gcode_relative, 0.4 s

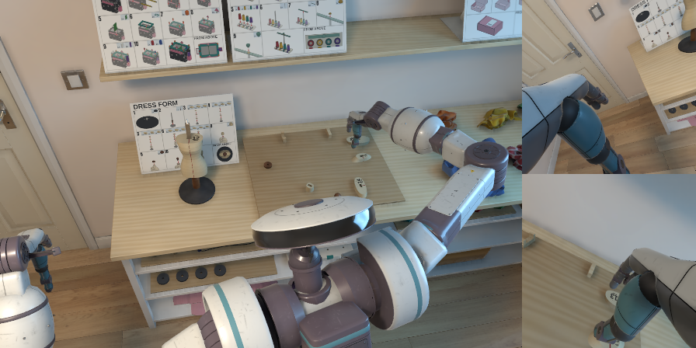R 816 -593 922, 7 5 -100, 95 -31 5, 48, tips 21 11 154, 22 104 154, 9 54 93. L 503 596 1107, 0 0 -100, -100 0 0, 119, tips 22 14 152, 30 -130 154, 6 -130 154. Base. Camera -305 301 2150, 63 -27 -73, -38 -92 1

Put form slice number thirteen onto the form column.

T1 G91 G1 X32.6 Y-91.0 Z-29.3 A0.0 B0.0 C0.0 S48.0
